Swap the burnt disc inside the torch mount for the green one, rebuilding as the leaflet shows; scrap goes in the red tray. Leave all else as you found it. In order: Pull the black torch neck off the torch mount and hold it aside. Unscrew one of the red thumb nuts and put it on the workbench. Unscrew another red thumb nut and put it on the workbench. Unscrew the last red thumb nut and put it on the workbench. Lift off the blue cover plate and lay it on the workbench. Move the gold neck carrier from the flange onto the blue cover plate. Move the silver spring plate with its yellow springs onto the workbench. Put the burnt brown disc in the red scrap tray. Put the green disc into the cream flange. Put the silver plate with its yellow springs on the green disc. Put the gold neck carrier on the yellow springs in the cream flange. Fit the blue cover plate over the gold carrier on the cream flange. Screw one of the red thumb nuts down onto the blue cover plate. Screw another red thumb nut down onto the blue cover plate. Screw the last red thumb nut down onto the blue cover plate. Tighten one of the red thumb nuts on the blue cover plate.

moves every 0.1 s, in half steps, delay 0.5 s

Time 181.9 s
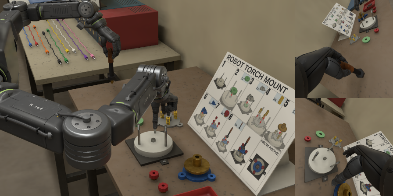C527 R507639491500600499540501592078t513494605i520585605m506585606r491534556l482533550e469598399 L460629599500600500410500543015t513476605i518447606m504450605r490455602l477454592e366589614

R457558602501506498500
R459572594501506498500
R463582584501506498500
R466582577
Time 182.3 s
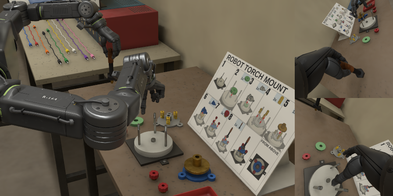C527 R498640513499600500545501590078t513494605i520585605m506585606r491534556l482533550e476599415 L460630600500600500410500543015t513476605i518447606m504450605r490455602l477454592e366589614

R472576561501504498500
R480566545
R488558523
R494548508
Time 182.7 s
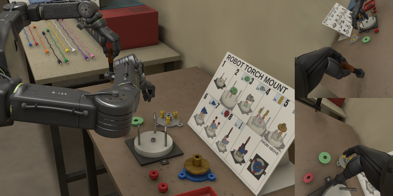C527 R491651531500600499548501588078t513494605i520585605m506585606r491534556l482533550e478603433 L460629600500600500410500543015t513476605i518447606m504450605r490455602l477454592e366590614

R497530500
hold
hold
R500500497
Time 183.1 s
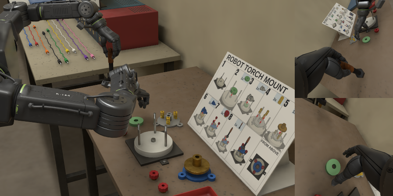C527 R486664543500600500550500587078t513494605i520585605m506585606r491534556l482533550e476612446 L460630600500600500410500543015t513476605i518447606m504450605r490455602l477454592e366590614

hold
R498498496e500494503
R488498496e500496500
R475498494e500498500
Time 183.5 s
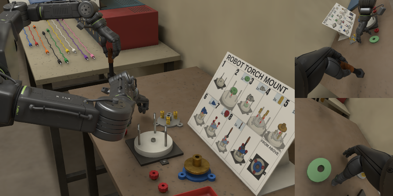C527 R486669544500600500550500587078t513494605i520585605m506585606r491534556l482533550e474615448 L460629600500600500410500543015t513476605i518447606m504450605r490455602l477454592e366590614

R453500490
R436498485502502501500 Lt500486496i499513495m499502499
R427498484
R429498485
